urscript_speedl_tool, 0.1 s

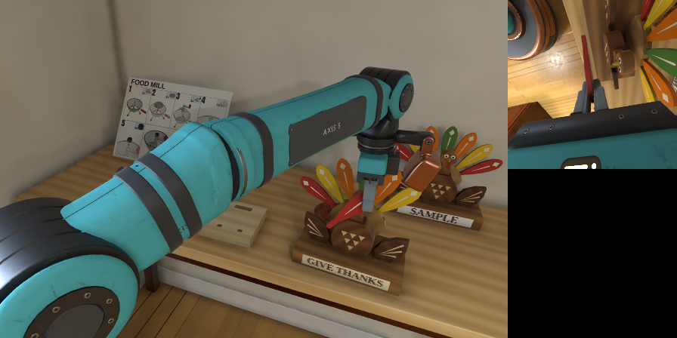R 247 386 587, 8 100 -3, 37 0 93, 7. Camera 606, 2 48 88, 100 -4 0

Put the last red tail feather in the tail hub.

speedl(in_tool([-0.254, 0.040, 0.025, 0.00, 0.39, 0.07]), a=5)
rq_move(255)
